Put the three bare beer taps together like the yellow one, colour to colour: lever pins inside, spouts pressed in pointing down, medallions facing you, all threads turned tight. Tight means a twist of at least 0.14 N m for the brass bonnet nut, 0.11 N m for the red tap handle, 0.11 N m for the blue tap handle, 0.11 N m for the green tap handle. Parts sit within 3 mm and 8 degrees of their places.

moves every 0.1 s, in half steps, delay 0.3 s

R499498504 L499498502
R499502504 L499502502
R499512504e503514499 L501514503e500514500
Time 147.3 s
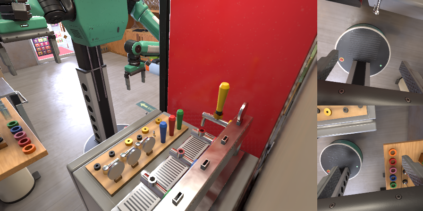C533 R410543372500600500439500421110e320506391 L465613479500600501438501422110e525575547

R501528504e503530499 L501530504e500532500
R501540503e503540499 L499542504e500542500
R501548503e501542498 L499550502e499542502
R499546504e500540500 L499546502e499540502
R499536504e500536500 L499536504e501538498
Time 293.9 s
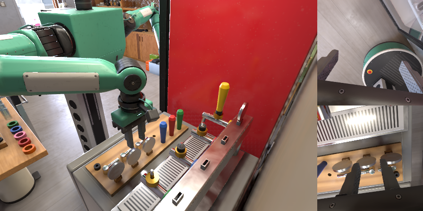C533 R479594347500600501434501425035e390526320 L511650561500600500502500400110e485529621

R416556521
R419560521
R421562518
R430570517
R443572515
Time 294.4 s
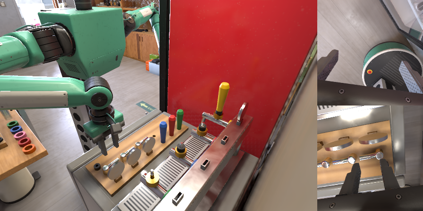C533 R455609352500600501434501425035e370534321 L511650561500600500502500400110e485529621

R465564509
R486548503
R497526500
hold
R497498500499500499500
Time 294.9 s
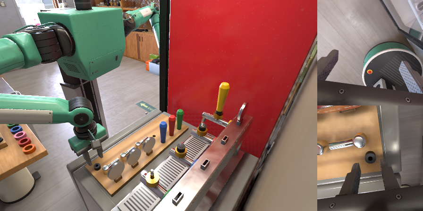C533 R440627356500600501433501425035e359540323 L511650561500600500502500400110e485529621

R497498500
hold
hold
hold
R500498500
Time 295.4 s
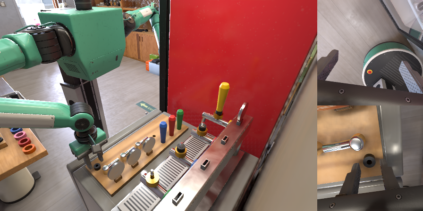C533 R439631356500600500433501425035e360541323 L511650561500600500502500400110e485529621

R501498501
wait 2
R497500500
hold
R497504500
R497514500
R499522501
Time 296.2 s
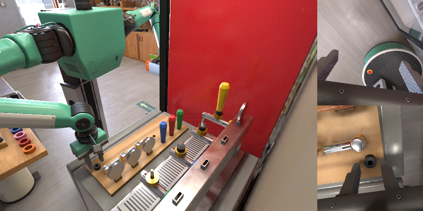C533 R440631356500600500433501425035e360541323 L511650561500600500502500400110e485529621

R499526501
R496520502
hold
R497500500
R499498501500500500465
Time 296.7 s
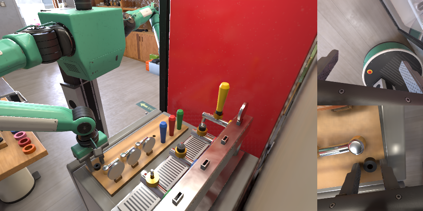C533 R440636356500600500433500425035e362541322 L511650561500600500502500400110e485529621

hold
hold
R499500499
hold
hold
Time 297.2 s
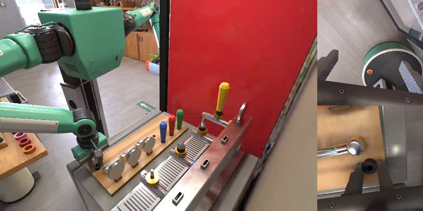C533 R439637356500600501433500426023e363542322 L511650561500600500502500400110e485529621

hold
R500478500
R503454497
R516434488
R534422474
R549420464
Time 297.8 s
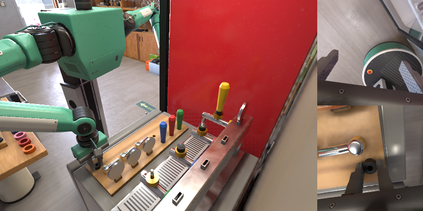C533 R440634356500600501433501425023e362541322 L511650561500600500502500400110e485529621

R558424458
R560428455
R562430453
R563432452500500500500
R564436451
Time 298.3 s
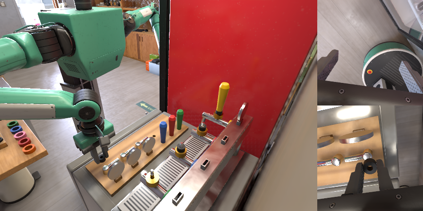C533 R451614347500600501433501425023e363538322 L511650561500600500502500400110e485529621

R567438450e555472493
R567440450e561470496
R569440449e559472497
R569442449
R570444447
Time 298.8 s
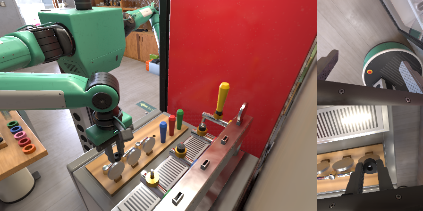C533 R469596334500600502434501425023e376532320 L511650561500600500502500400110e485529621

R568450446
R560462452
R549478461
R530504476
R511520491e517502502
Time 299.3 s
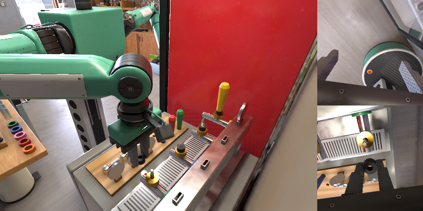C533 R489582320500600502434501425023e394526320 L511650561500600500502500400110e485529621

R499518499e507500501
hold
hold
hold
hold
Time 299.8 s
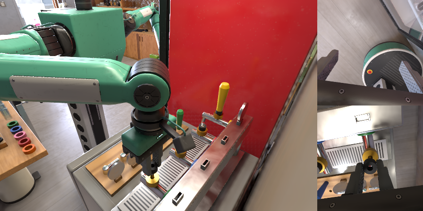C533 R494583315500600501434501425023e401525321 L511650561500600500502500400110e485529621

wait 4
R494514500
R494530500
R494538500
R497534500
R499520501
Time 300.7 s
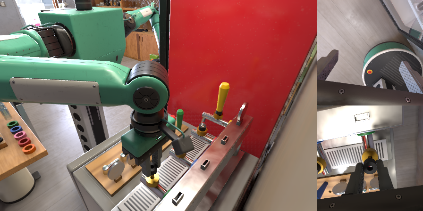C533 R494585316500600501434501425023e401526321 L511650561500600500502500400110e485529621

hold
hold
R497500500500500500512
hold
hold
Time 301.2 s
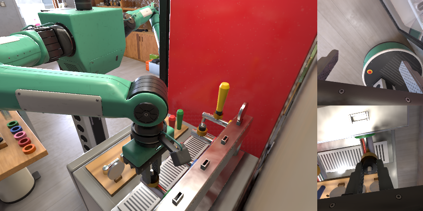C533 R494591316500600501434501425023e401528320 L511650561500600500502500400110e485529621

hold
hold
R499486501
R499468501500502500500
R492462506500514500500
R482470514499526499497
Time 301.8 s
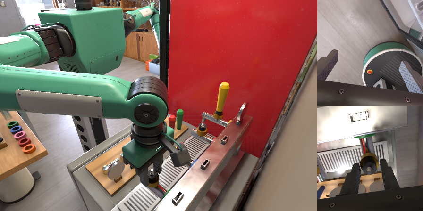C533 R494591315500600501434501425035e401528320 L511650561500600500502500400110e485529621

R473484521499534499500
R469498525500536500500
R467508527501536501500e474498498
R469514528500536500500e474498498
R469516528500536500500
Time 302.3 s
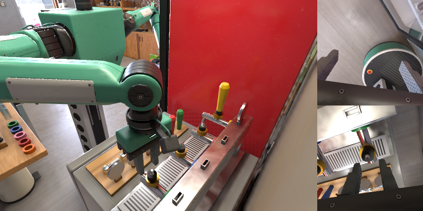C533 R491585318501600500422501437032e397526320 L511650561500600500502500400110e485529621

R466516528500536500496
R467518527501536499500
R469520525501536499497
R469520525501536501500
R469520525501534501500
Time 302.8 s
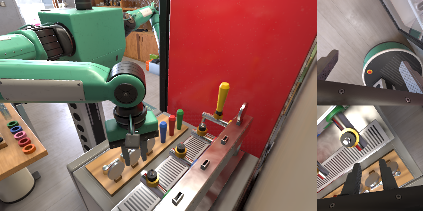C533 R482588326500600500405500467030e389527320 L511650561500600500502500400110e485529621

R469522525500534500500
R470522527500536500500
R470522527500536500500
R471522525500536500500e480502501
R471524522500536500500
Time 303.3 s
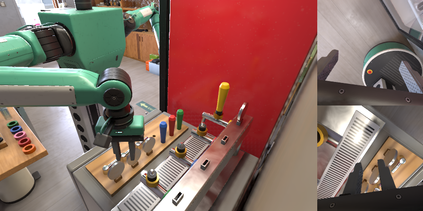C533 R474594332500600501400500500027e382530319 L511650561500600500502500400110e485529621

R471524522500536500500
R471528522500536500500
R474530522500534500500
R475530521501534499500
R479534516500536500500
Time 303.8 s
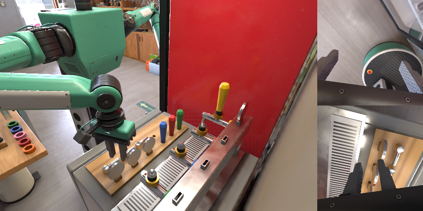C533 R467601339500600500406500534027e377532320 L511650561500600500502500400110e485529622

R484536512500530500500
R492536506500522500500
R496526502500512500500
hold
hold
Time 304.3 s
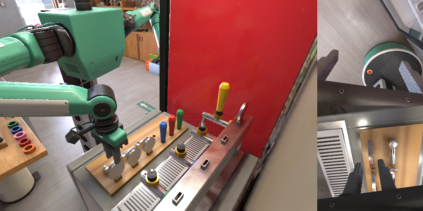C533 R462610344500600500422500562027e374535320 L511650561500600500502500400110e485529621

hold
hold
R500502500501502499500
R501510501503502500500
R500520503
R499526501e514502499
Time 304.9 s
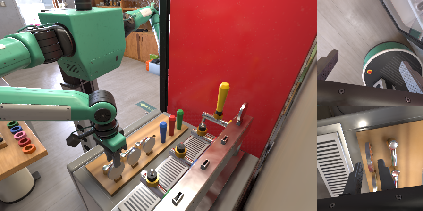C533 R461614344500600500425500566027e374536320 L511650561500600500502500400110e485529621

R497530500e510500498
R497528500
R499518501
hold
hold
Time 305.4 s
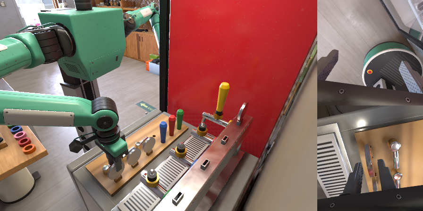C533 R462620344500600501426499567027e376537320 L511650561500600500502500400110e485529621

R497498500500500500473
hold
hold
hold
hold
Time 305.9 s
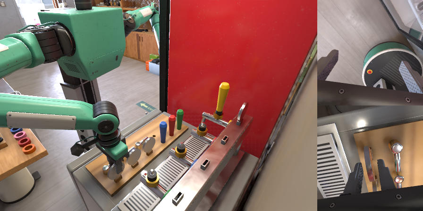C533 R462622344500600501426499567017e377537320 L511650561500600500502500400110e485529621

hold
R497480500
R500462500
R501444501
R507432501
R526420502
R545414504e535468497
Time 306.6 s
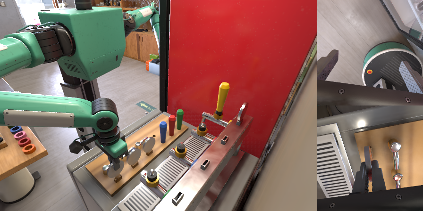C533 R462618344500600502426499567007e376536320 L511650561500600500502500400110e485529621

R562418503e561462499
R575424504
R582432505
R584438503
R586444503499500499500
